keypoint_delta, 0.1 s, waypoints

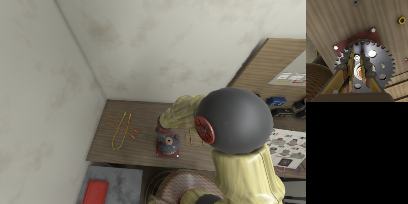R 64 839 269, 0 100 0, 45 0 89, 11. Base. Camera 975, 0 82 57, 100 0 0

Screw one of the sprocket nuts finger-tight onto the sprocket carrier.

R500500501497499515503499482 B501501500
